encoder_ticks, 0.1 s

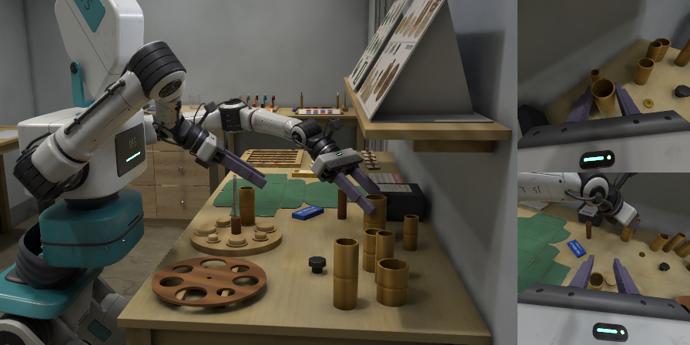R joints 130 5 -105 124 -116 79 116, 445 49 134, 81 14 -57, 17 -99 0, 47. L joints 98 20 -99 70 -95 32 17, 722 -18 91, 63 -53 -57, -64 -77 0, 51. Torso joints 192. Base. Camera 579 -1248 458, -10 97 -23, 99 10 -2
3528,2109,858,3460,732,2945,3372,47,3157,2279,922,2841,970,2413,2237,51,192,0,0,2048

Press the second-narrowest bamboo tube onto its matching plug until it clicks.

3517,2201,826,3459,703,2897,3297,47,3158,2278,922,2840,970,2414,2238,40,192,0,0,2048
